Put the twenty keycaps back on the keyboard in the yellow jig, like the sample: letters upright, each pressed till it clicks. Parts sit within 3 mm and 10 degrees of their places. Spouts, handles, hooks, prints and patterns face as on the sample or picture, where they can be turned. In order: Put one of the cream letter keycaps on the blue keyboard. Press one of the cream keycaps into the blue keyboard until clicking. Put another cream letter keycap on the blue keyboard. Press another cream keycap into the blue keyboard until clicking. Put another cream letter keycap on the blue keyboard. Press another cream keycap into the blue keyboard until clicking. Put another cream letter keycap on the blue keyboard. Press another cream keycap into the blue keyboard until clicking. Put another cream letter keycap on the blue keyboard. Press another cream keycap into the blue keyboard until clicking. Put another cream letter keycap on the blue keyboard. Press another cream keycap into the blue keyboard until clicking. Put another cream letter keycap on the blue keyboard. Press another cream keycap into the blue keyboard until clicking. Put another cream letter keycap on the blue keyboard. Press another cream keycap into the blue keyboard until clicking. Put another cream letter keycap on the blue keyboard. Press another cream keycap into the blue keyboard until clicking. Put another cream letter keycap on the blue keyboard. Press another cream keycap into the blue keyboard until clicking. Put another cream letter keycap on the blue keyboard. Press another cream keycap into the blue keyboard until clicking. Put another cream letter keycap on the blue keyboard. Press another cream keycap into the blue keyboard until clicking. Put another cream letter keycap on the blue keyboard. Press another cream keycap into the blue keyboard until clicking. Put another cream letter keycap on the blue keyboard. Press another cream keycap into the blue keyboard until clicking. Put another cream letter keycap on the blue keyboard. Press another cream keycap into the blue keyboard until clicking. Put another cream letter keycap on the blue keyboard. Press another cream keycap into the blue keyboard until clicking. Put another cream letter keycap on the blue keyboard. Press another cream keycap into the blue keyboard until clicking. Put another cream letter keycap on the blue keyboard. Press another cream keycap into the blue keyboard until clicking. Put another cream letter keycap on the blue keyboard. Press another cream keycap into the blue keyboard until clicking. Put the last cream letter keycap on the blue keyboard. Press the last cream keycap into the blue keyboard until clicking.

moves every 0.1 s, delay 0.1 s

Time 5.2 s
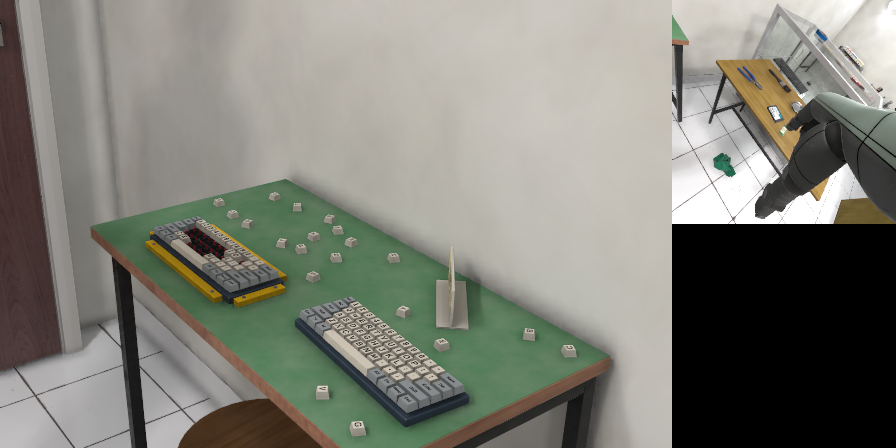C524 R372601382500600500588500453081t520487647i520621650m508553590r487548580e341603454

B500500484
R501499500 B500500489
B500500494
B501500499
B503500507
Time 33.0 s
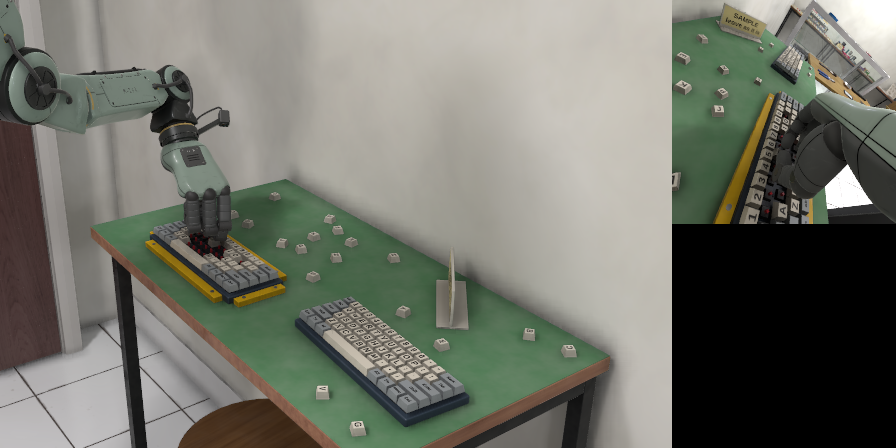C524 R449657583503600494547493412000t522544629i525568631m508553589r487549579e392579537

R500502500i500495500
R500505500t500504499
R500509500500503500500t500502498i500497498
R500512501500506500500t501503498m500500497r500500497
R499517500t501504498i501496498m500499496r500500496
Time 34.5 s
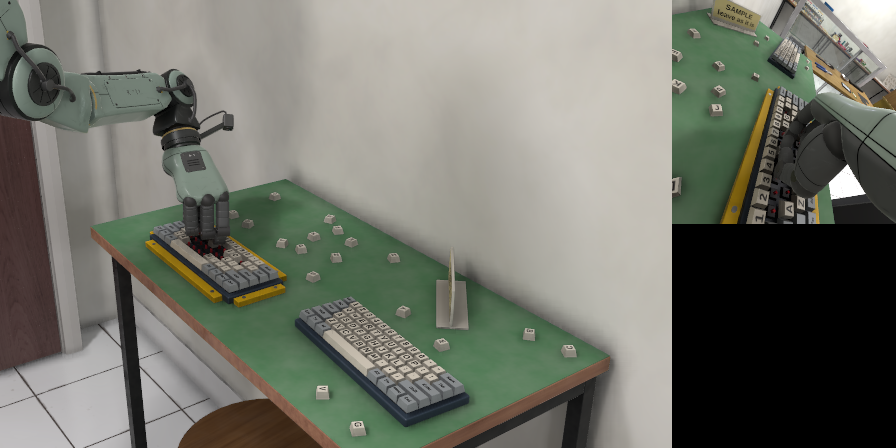C524 R448659583503600495542494410000t522548627i526563629m508553580r487549571e393578539

R511489493501498499500i498513501m499501508r500500507
R520493487502496498500t500493500i499507500m499500505r500500504
R530497482503494497500
R539500479503492496500m500500501
R543503477504491496500
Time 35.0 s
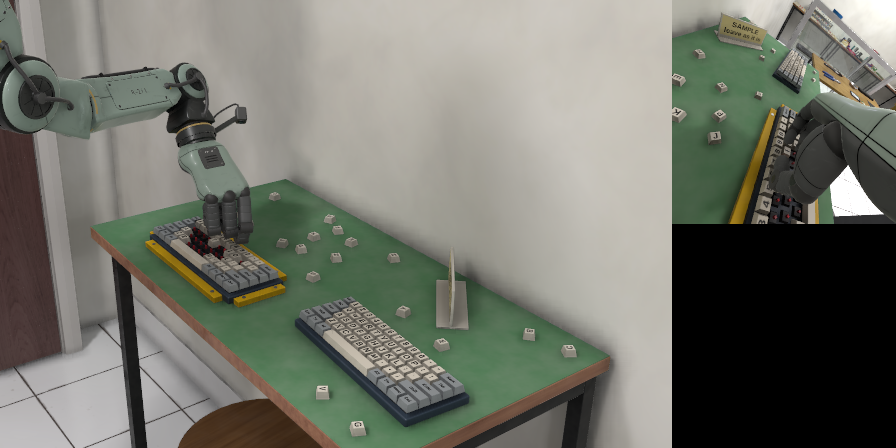C524 R460655577506600499549496413010t523535628i524578630m508552590r487548580e393581533

R544504476505491496500
R542505475505492496500
R539507477504493496500
R535508480504494496500
R526509486503495496500
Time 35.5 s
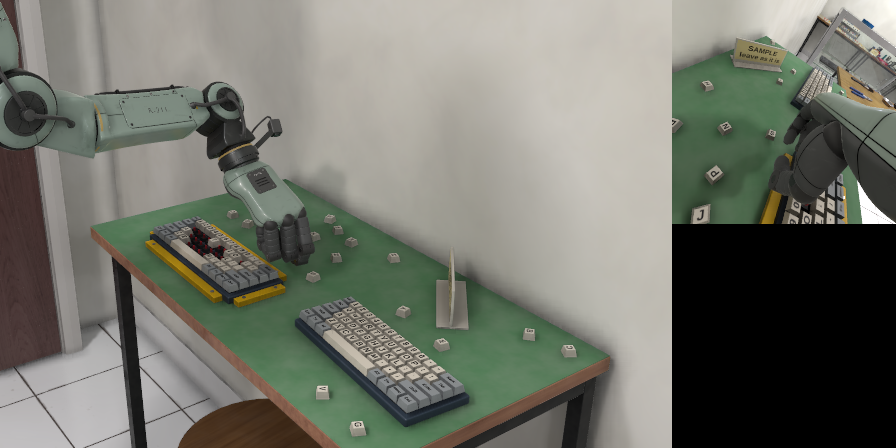C524 R482658564510599508561500421011t523535628i523578630m508552590r487548580e394583523

R516508491502497497500
R507505496
hold
hold
R504504500500498500500
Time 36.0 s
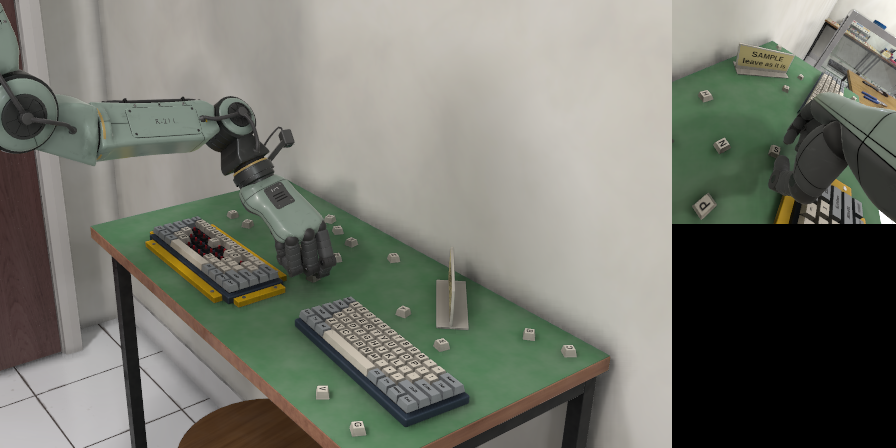C524 R488660561513599511564500423011t523535628i523578630m508552590r487548580e395583521

R508507501t500501500i500498500
R507508501500499500500i500499500
R504507501t500503499i500497499m500500498r500500498
Rt499502500i500498500m501500500r500500501
Rt500501500i500499500m501500500r500501500
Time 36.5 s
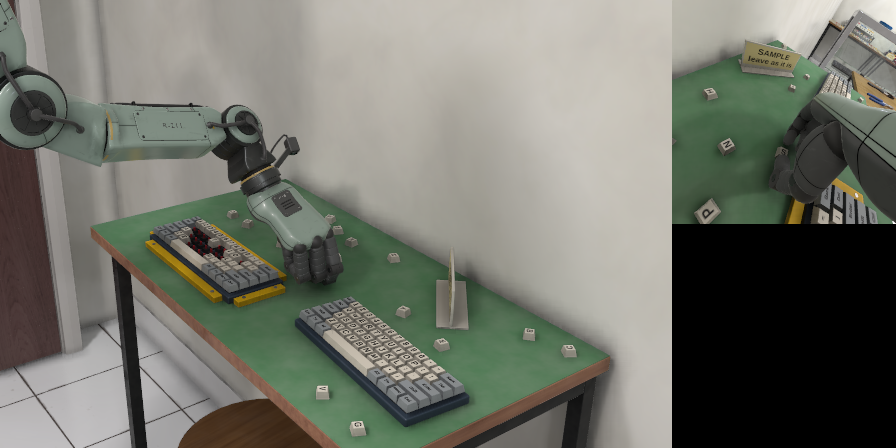C524 R491664562512599511566500425008t523537628i524576630m508552589r487548579e398582523

Rt500502499i500498499m500500497r500501497
Rt500501500i500498500m499500501r500499500
Rt500503501i500496501r500499501
Ri500496501m500500502
Rt500503500i501496500
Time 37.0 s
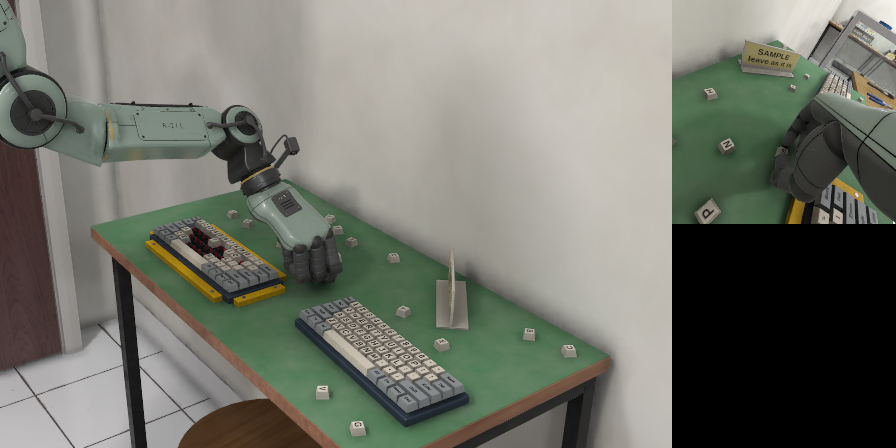C524 R491664561513599511566500425003t522540628i524572631m508552589r487548579e398582523

Rt500503500
Rt500500499
Rt500502498i500497498m500500497r500501497
Rm500500496r500500496
R498497501500498500500t500503499i500496498m500500496
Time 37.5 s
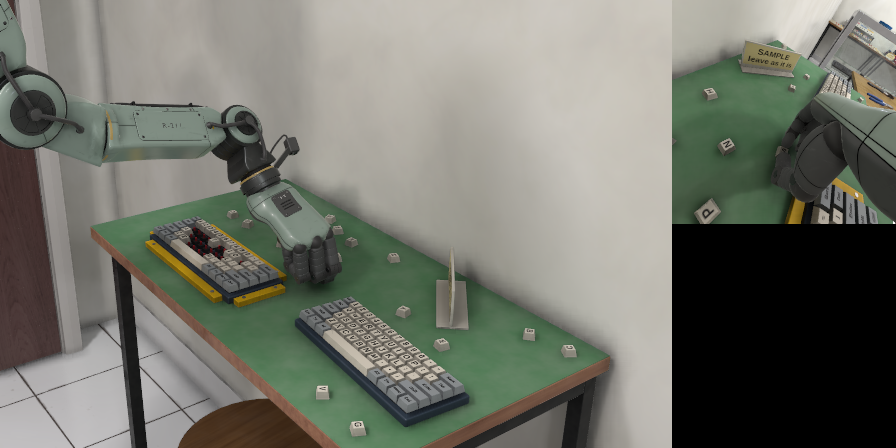C524 R491664561513599511566500425001t522541628i524570631m508552588r487549578e398582523

R495490503500496500500m500500496r500500497
R490486505500493500500m500500496r500500497
R483485509500488500500m500500496r500500497
R478487512500483500500m500500497r500501497
R476490513500482500500
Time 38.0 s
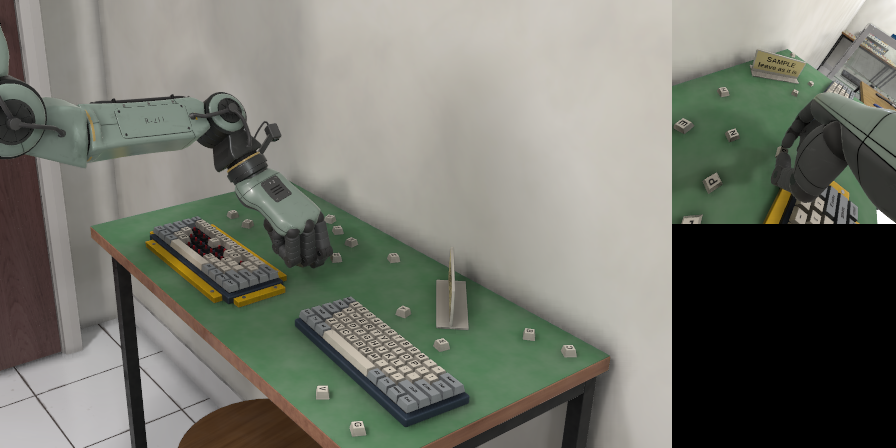C524 R485658565511599513576500435001t522540629i524570630m508552581r487549572e392584519

R476493513501482500500
R477494514501482500500m500501499r500501499
R477495513500482500500
R477496513501482500500
R476497513501482500500
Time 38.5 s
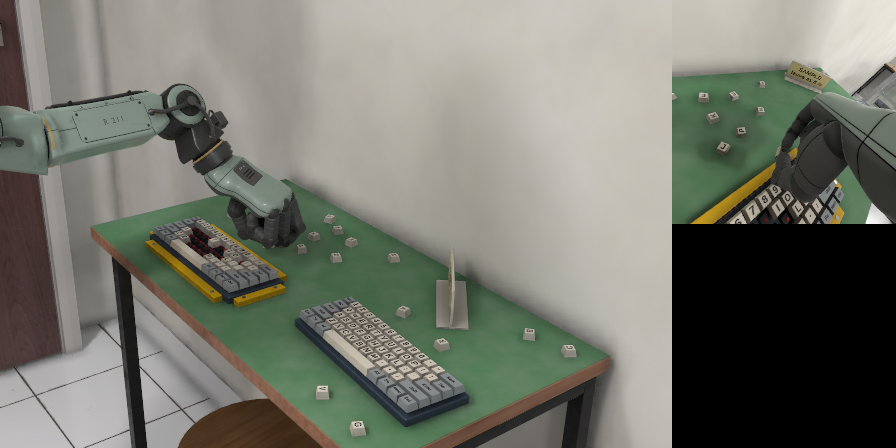C524 R472654572506599515594499465002t522540629i524570630m508553579r486550570e381586509

R476498513501482500500
R477498513500482501500
R477498513500483501500
R477499514501482500500
R477500514501482500500
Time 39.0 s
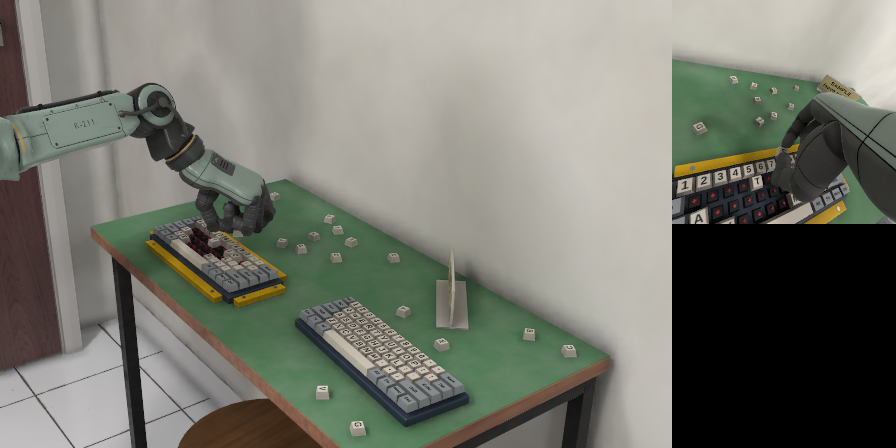C524 R459652580501599516600500498002t522540629i524570630m508553579r486550570e374586502

R476500513500482501500
R476500513501482501500
R477501513501482500500
R477502513501483500500
R479503513501484501500
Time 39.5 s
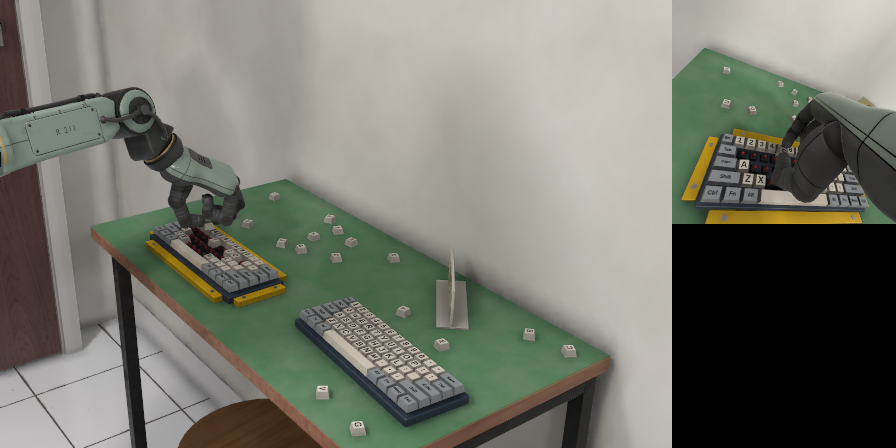C524 R446653588495599516595499532002t522540629i524570630m508553579r486550570e370586497

R483505510500487501500
R489505506500492501500
hold
R499501500
hold
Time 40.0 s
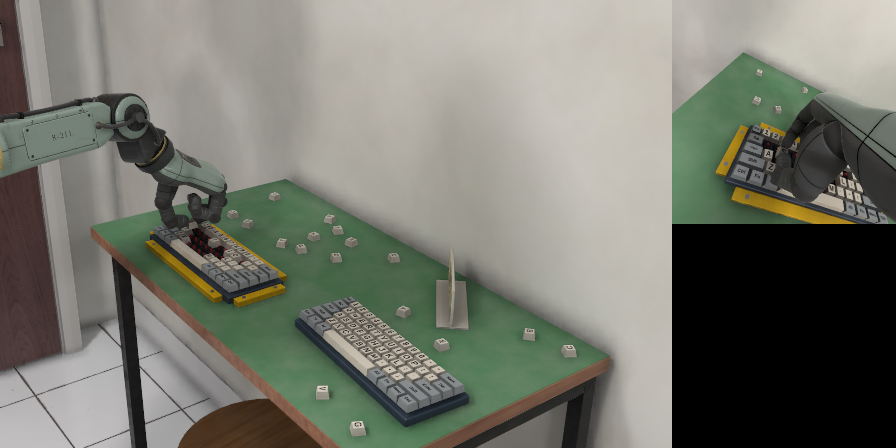C524 R440654591492599515588500547002t522540629i524570630m508553579r486550570e370586496

hold
R500503500t502506498i501495498m500500499r500500499
R500506500500499500500m500500498r500501498
R500507500m500500498
R501506500t500507497i501494497m500500498
R500505500r500500499
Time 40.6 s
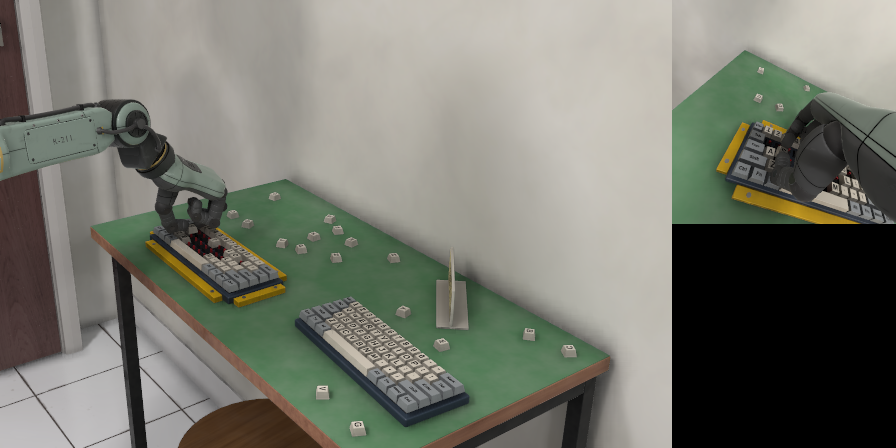C524 R439657591492599515588500548002t523541629i524570631m508553577r486551568e370586496

R500504500t500505498i501495498
Rt500502499i500498499
Rt501500500i500501500m500500501r500500501
Rt501499500
R500500500t500498501i500501500
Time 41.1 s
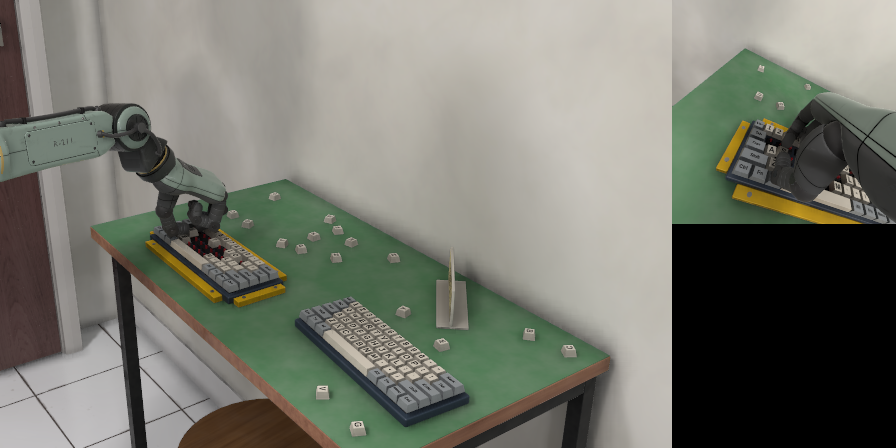C524 R440658591492599515588500548002t523541628i524570631m508553577r486551568e370586496

R500497500i500501500
R500495500500500499500t499502500i500498500m500499512r500497511
R499496500497500496500t499506500i500495500
R499499500493501493500i501495500
R499500501492501491500t500504500i501494500
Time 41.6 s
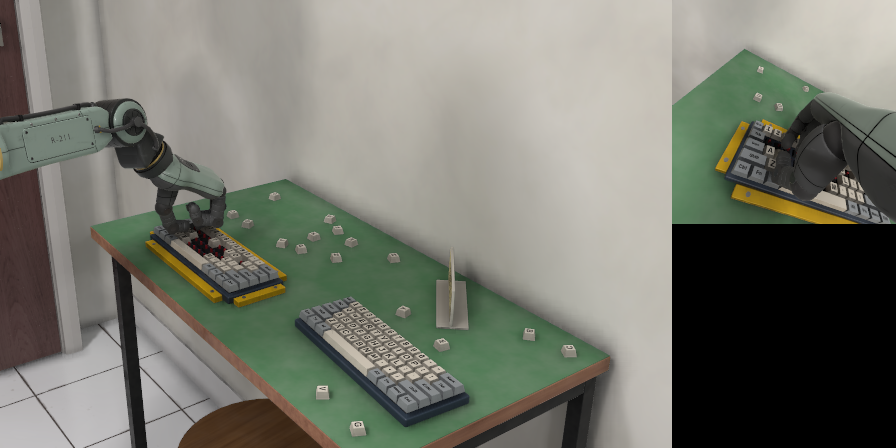C524 R439657591496599511588498547000t522544629i524568631m508552588r487548579e370586496

R499500501493500492500t500504500i501495500
R500501500496500495500t500504500
R500504500t500501499i500499499
R500509500500503500500t500502498i500497498m500500499r500500499
R500513500499506500500t501503498i501496498m500500497r500501497
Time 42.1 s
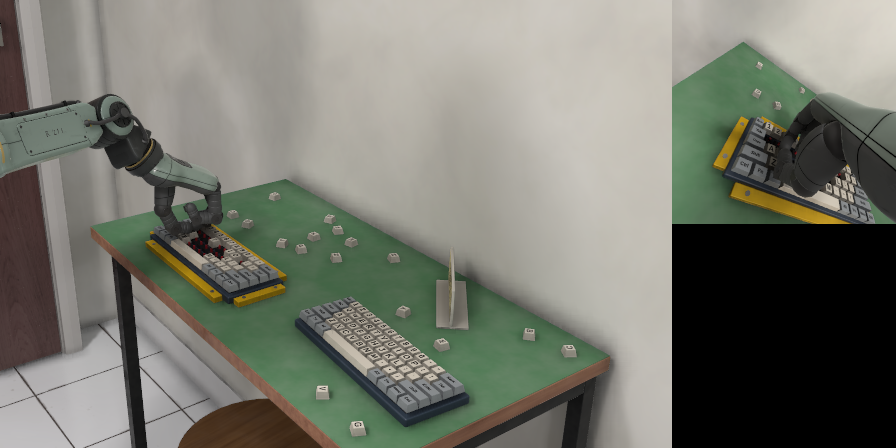C524 R440658591506600503588493547000t522547629i525563631m508552589r487548580e372586497

R500518500499505500500t501506498i501495498m500500496r500500496
R499521499i501495498m500500496r500500496
R499521499m500500496r500500497
R500521499i500495500m500500496r500500497
Rm500500496r500501497
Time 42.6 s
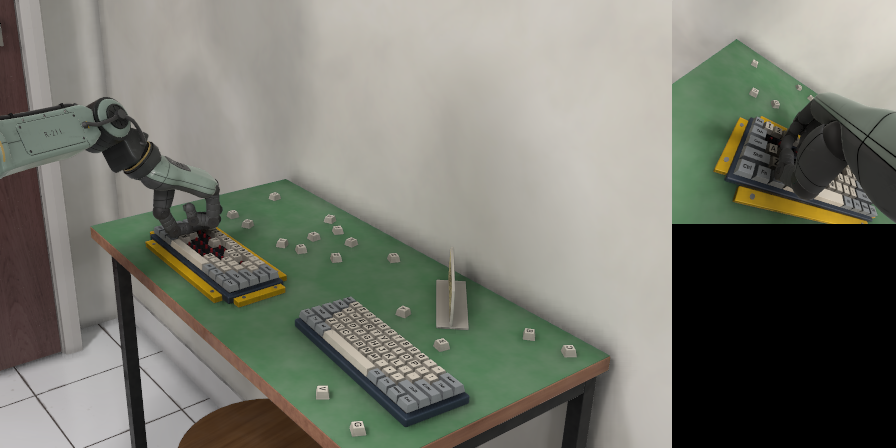C524 R440659591507600504591492542000t521547625i526562627m508553583r486549574e373586498

Rm500500496r500501497
R500518498r500500497
R500506498t502502502i499501502m500500501r500499501
R500494499498500501500t502494503i499510503m500498505r500499506
R501488503t502488503i498515502m500500508r500500508
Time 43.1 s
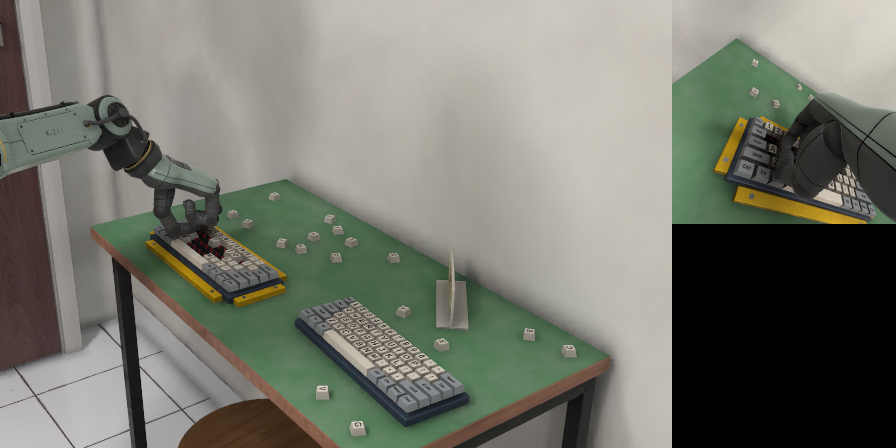C524 R440658591506600503591494542000t521547627i525562629m508552580r487549572e372586498

R504485508501499501500t500489501i498513501r500500507
R509488519503498502500m499501506
R515494532504497504500t500498500
R520502541505496505500m500500502
R521508545505495506500
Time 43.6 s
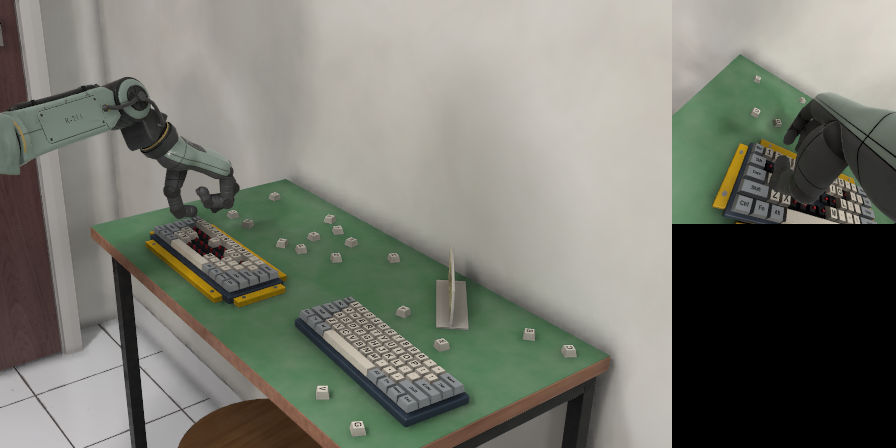C524 R445653602501600507589496545010t522536629i523578631m508552589r487548580e376586505

R519510541505495505500
R516511534505496504500
R512511524504498503500
R507510515502499502500
R503507506
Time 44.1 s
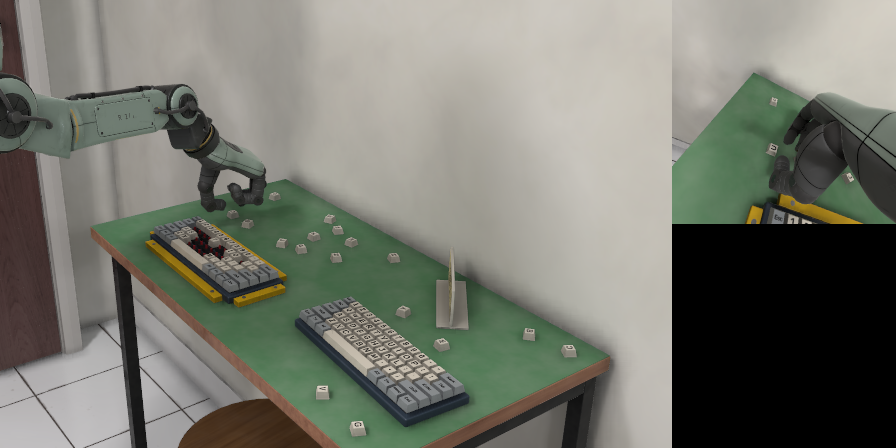C524 R453659621492599514586500551010t522535629i523578631m508552590r487548580e388584523

R501502501501500500500
hold
hold
R500504504500499500500
R500508508t500502500i500498500
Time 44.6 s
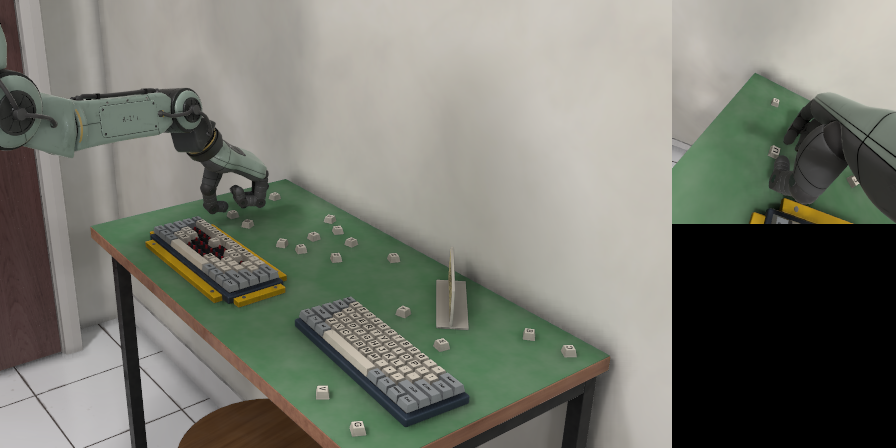C524 R454660622491599515586500551010t522535629i523578631m508552590r487548580e389583524

R500509507500499500500t500501499i500498499
R499507504t500503499i500497499m500500497r500500497
R499503501t500502500i500498500m499500500r500500499
Rt500501500i500499500m499500500
Rt500501499i500498499m500500497r500501497
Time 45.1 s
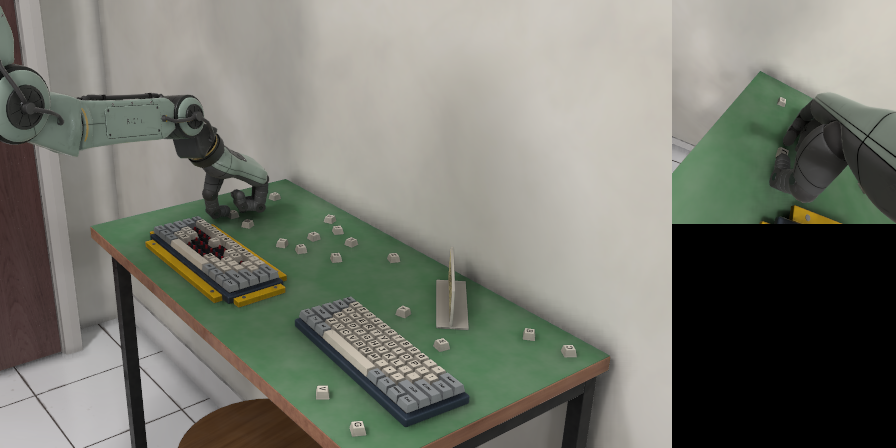C524 R453664624491599514585500553006t522538628i524575630m508552588r487548578e391582527

Rt500501500i500497500m500500501r500500501
Rt500503501i501496501
Rt500503501i501496501
R500500500t499503500i500497500
Rt500499500
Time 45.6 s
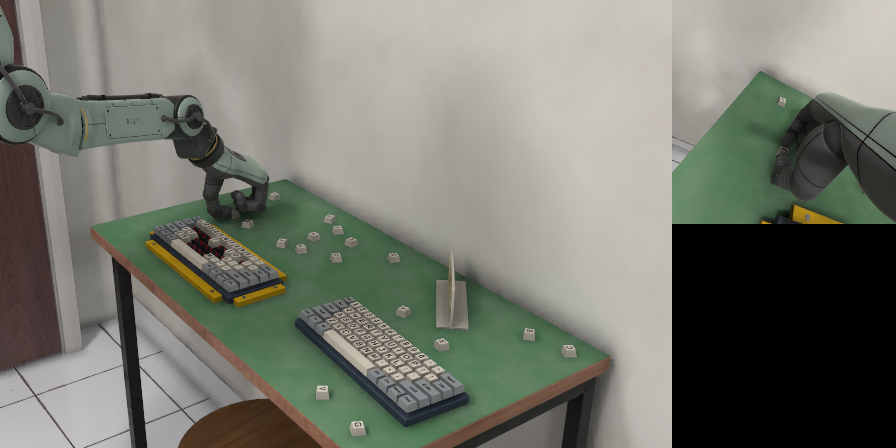C524 R453664624491599515585500553001t522541629i525570631m507552589r487548579e391582527

Rt500501498i500497498m500500498r500500499
Rt501502498m501500496r500500496
Rt501503499i501497499
R500498498500502500500m500500496r500500496
R500494493500506500500t500503499m500500496r500500497
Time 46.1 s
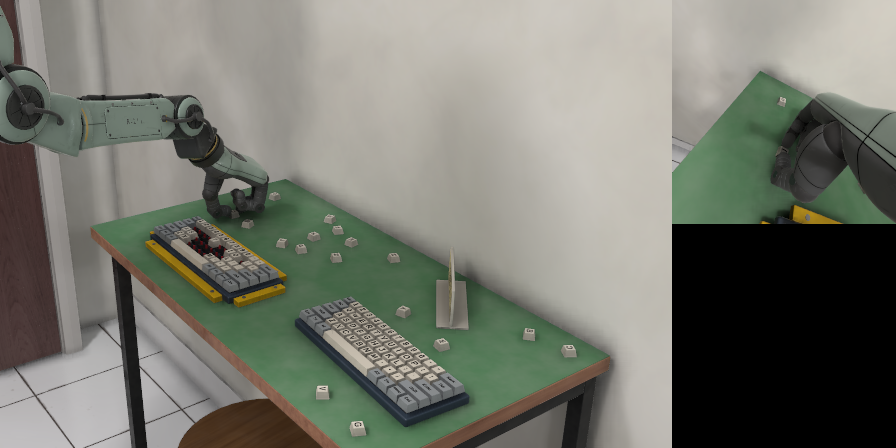C524 R453664624491599515585500552001t523541628i525570631m508552586r487548576e391582527

R500491488500511500500t500504499i500496499m500500496r500500497
R500490485500515500500m500500497r500501497
R499492483500517500500
R500493482499518500500m500501498r500501498
R500493482499518500500
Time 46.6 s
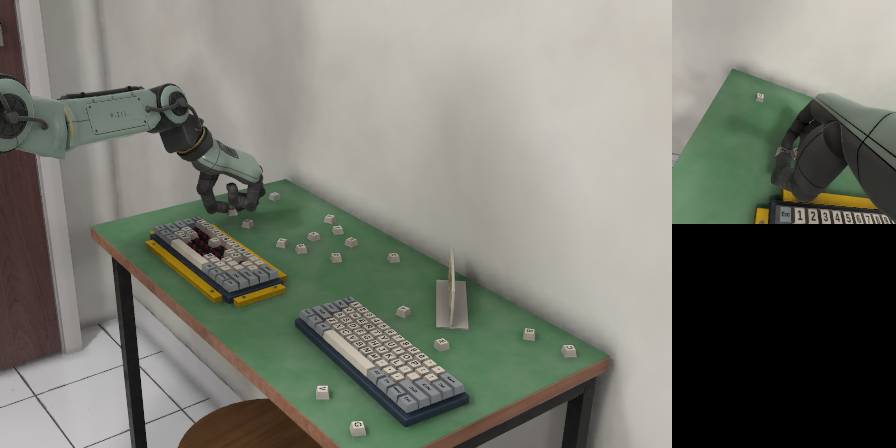C524 R453659617495598517596500529001t522541629i524569631m508552580r487549571e387584522

R500493482500518500500
R501494482500518500500
R500495482499517500500
R500495483499517500500
R500496482499518500500
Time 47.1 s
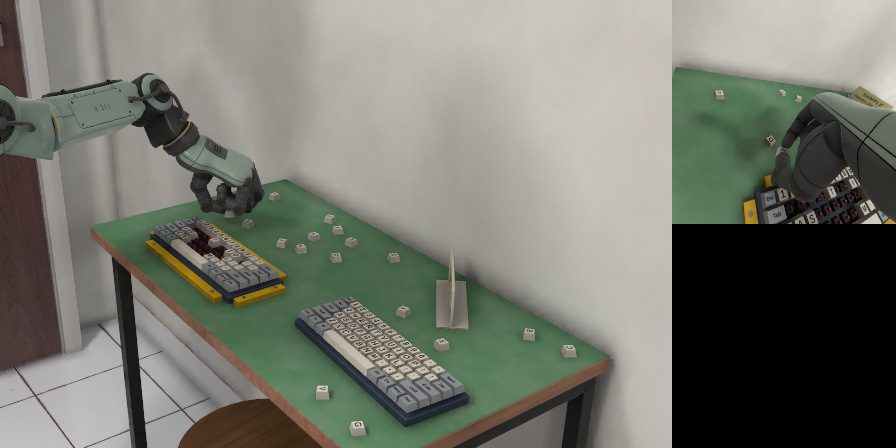C524 R454656607501598518600500496001t522541629i524569631m508553579r487550570e383585519

R500496482499518500500
R500496483499517500500
R500496483499517500500
R500497482499518500500
R500497482499518500500
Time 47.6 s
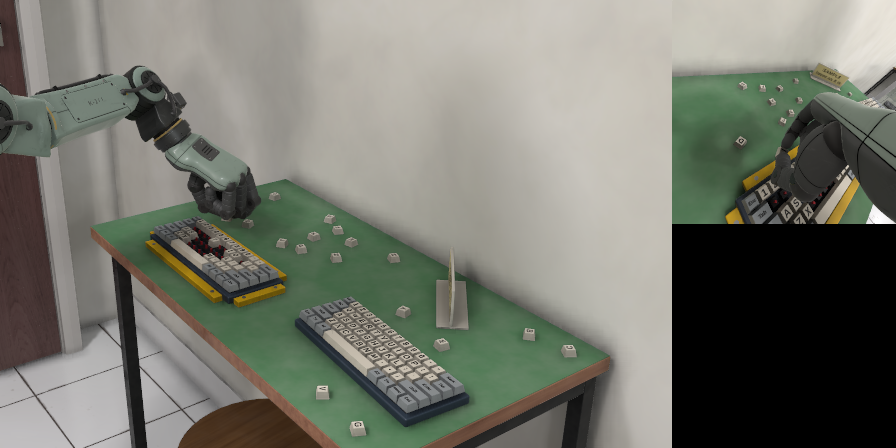C524 R454653597507598516593500463001t522541629i524569631m508553579r487550570e383585518

R500497483500517500500
R500498483500517501500
R501498482499518501500
R501498483499518500500
R500499483499518500500
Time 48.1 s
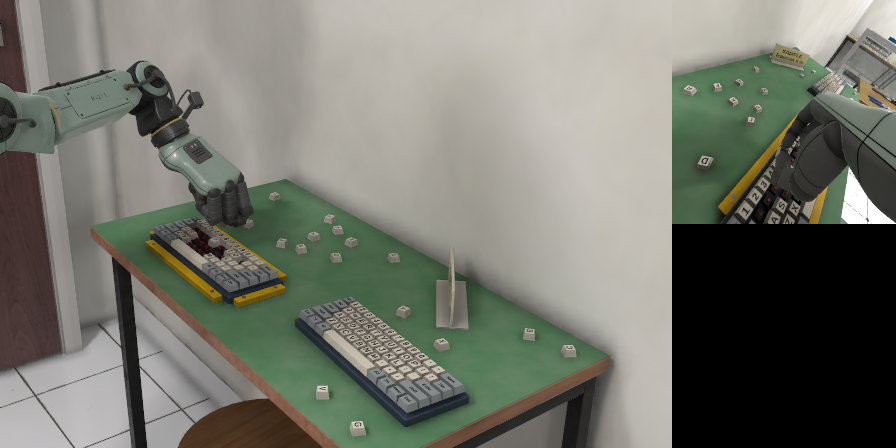C524 R454652587511598513575500434001t522541629i524569631m508553579r487550570e383585520

R500501482499518500500
R500502482500517500500
R500505485500515501500
R500508488499512501500
R501507493499507500500
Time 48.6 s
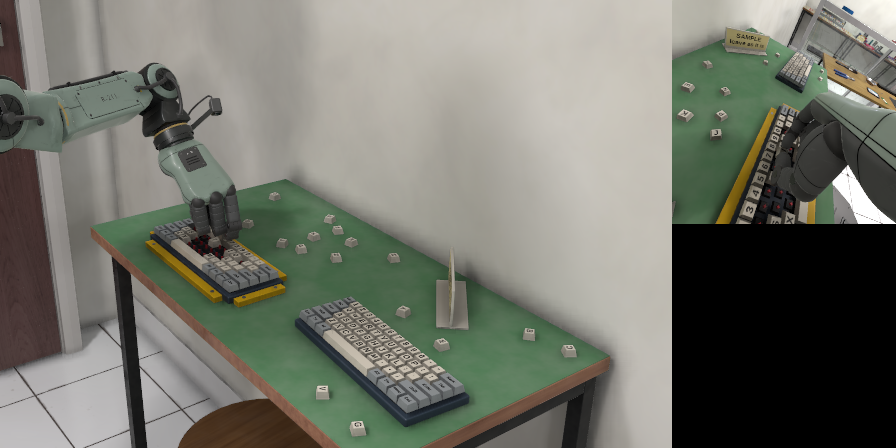C524 R454653577515599509551500414001t522541629i524569631m508553579r487550570e385584522

hold
hold
hold
R499503500i501495497r500501500
R500506501t500506497i501494496m500500498r500501499
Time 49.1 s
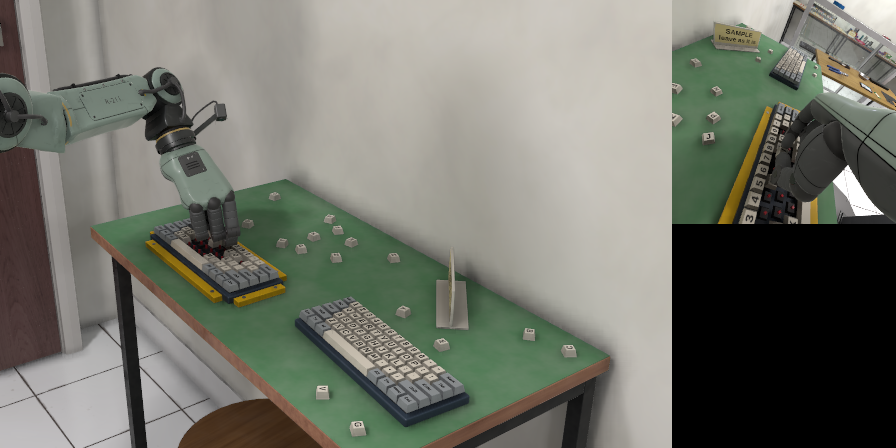C524 R454655576515599508547500412001t522541629i524569631m508553579r487550570e386584523

R500507501m500501498r500501498
R500506500t500507497i501493497m500501498
R500505500r500501498
R500504500t501506498i501495498m500500499
Rt500502499i500498499m500499500r500500501
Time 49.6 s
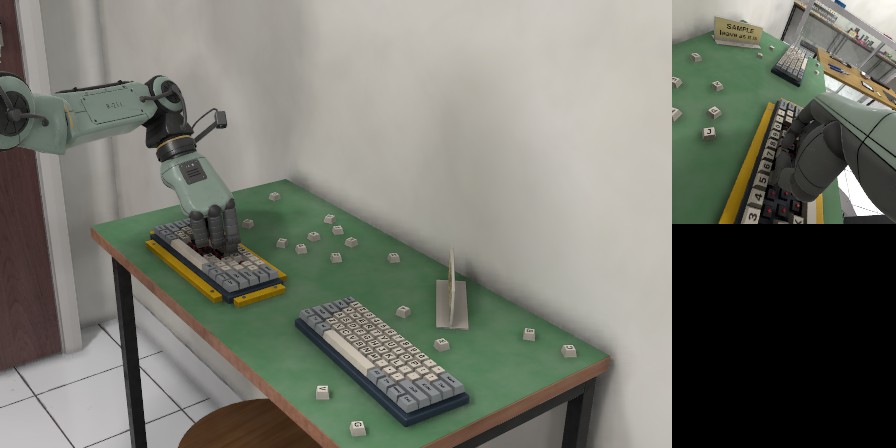C524 R454658576515599508548500412002t521540629i524569631m508554577r486552568e386584524

Rt501500500i500501500m500500501
Rt500499500
Rt500498500i500502500
hold
Rt500499500i499502501
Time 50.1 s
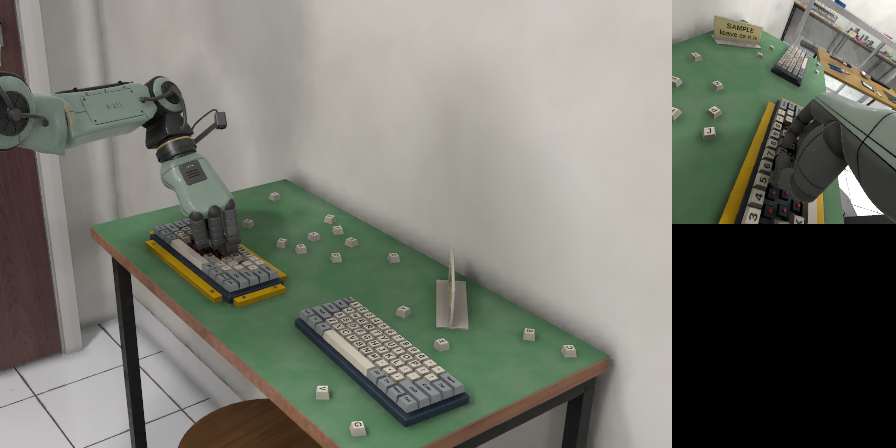C524 R454658577515599508548500412004t522539629i524570630m508554578r487551569e386584524

Ri499502501
Rt500501500i499503501
R500498500
R500495500500501501500t500503499i500499500m500498512r500497511
R500496500497501504500t501506500i501495500
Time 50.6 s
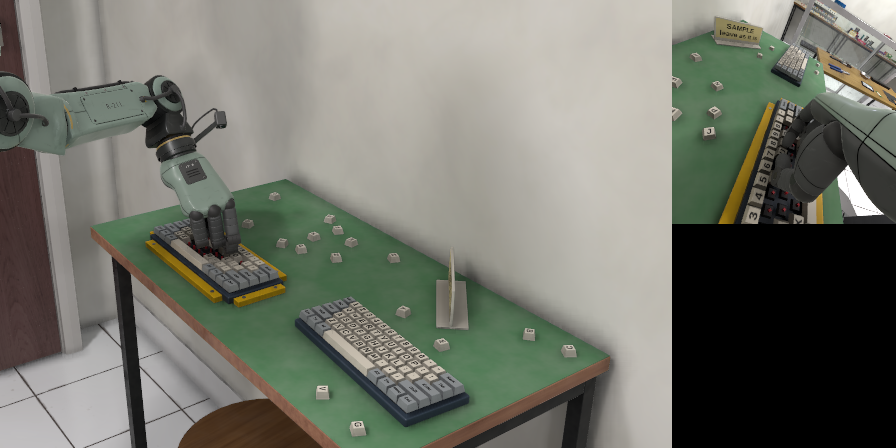C524 R454658577515599508547500412005t522539629i524572631m508554578r487551570e386584524

R501498501493500506500i501495500
R501499501491500508500t500504500i500495500
R500499501491500508500t500504500i501495500
R500501501
R500505500498501501500t500504500i500497500
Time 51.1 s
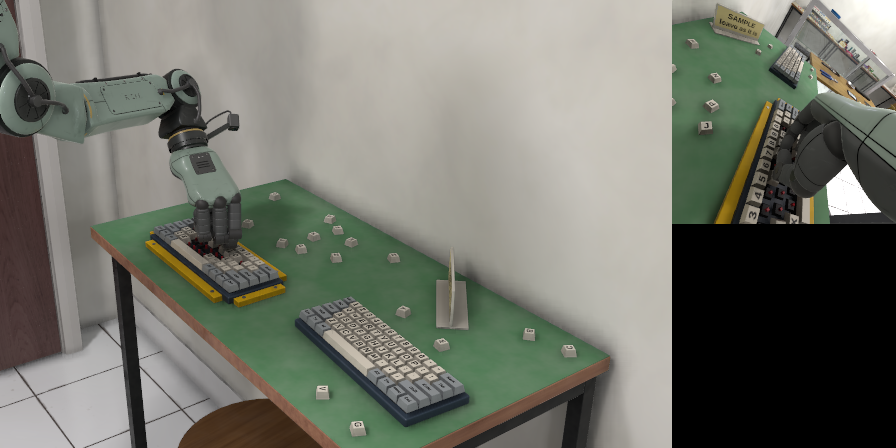C524 R454657577503600495547494412000t522547629i525564631m508552589r487548580e391581531

R500509499499504500500t500501499i500498499
R500512500500506500500t500503498i500496498m500500498r500500498
R500518499t501505497i501494497m500499496r500500496
R500521499500501501500
R499521499m500500496r500500496
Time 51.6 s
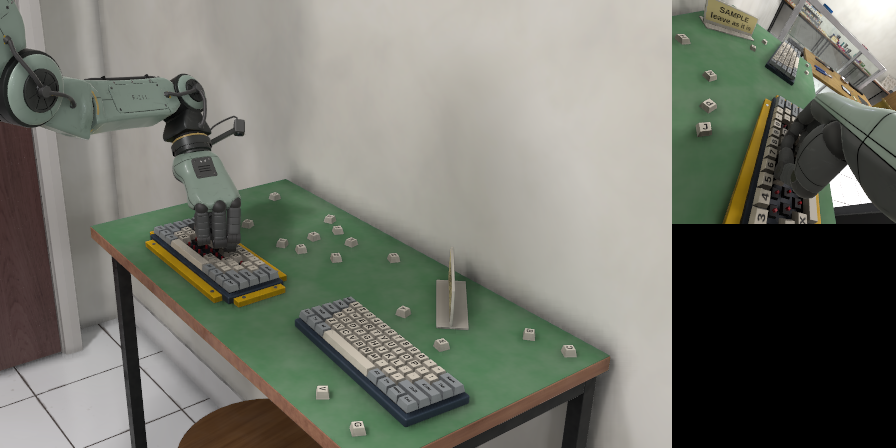C524 R454659577504600495542493409000t521548626i526562628m508551587r487548577e394579535

Rm500500496r500500497
Rm500500496r500500497
Rm500500496r500501497
R500517498
R500505498t502500502i500499502m500500501r500500501
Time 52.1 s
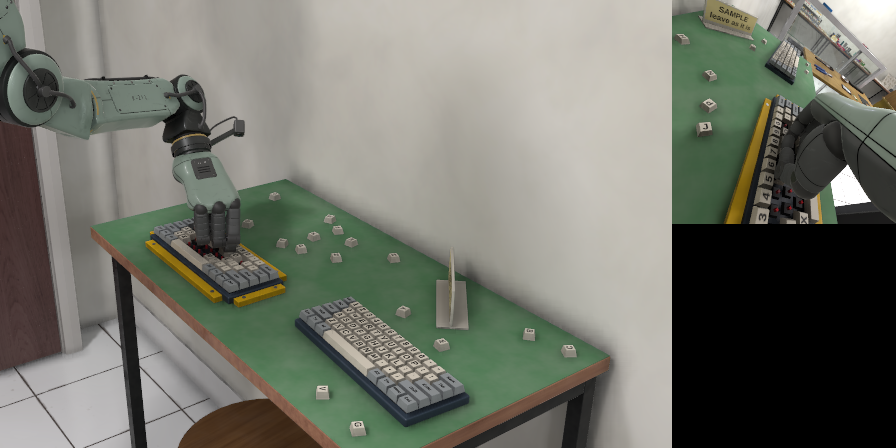C524 R454659577504600495541494409000t521548625i526563627m508552580r487549572e394579536

R500493498t501493503i498508504m500501505r500499505
R503489493500501501500t501488504i498515503m500500505r500499507
R506490484501502500500t500489501i498513501r500500506
R510494471501504499500m500500503
R516496461501506498500m499501505
